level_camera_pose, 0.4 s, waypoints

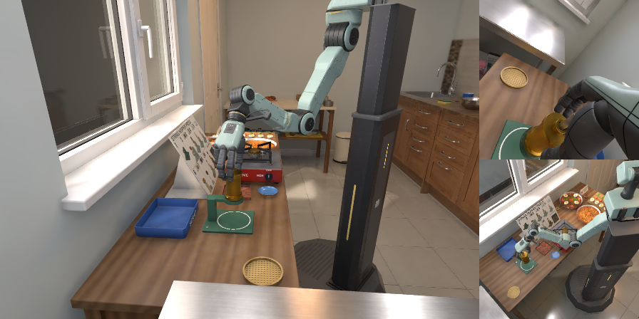R -24 366 870, -1 100 0, -39 -1 -92, 68, tips 20 12 149, 30 99 150, 8 100 149, -14 49 80. Base. Camera 561, 0 35 94, 100 1 0
R494591467499600500461499408068t500500500i500500500m500500500r500500500 B500500500

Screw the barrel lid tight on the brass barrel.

R494591468500600500524500403068
